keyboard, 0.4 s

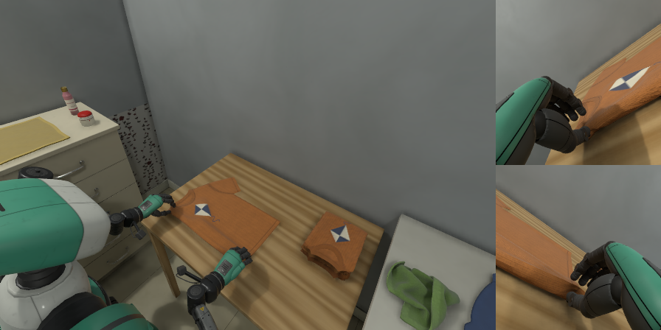R -12 783 440, 37 78 50, 48 -63 61, 17, tips 15 31 124, 21 63 125, 4 63 126, -12 64 122, -28 66 109. L -311 782 666, 39 78 48, -47 62 -63, 16, tips 15 -31 124, 21 -63 125, 4 -63 125, -12 -63 122, -28 -66 109. Base. Camera 812, 2 63 78, 100 -3 0

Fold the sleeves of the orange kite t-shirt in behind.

R> r5 s1 k11 j8 z12 thumb 0 -5 0 index 0 5 0 middle 0 5 0 ring 0 5 0 little 0 5 0 L> r6 k10 j8 z12 thumb 0 5 0 index 0 -5 0 middle 0 -6 0 ring 0 -4 0 little 0 -5 0
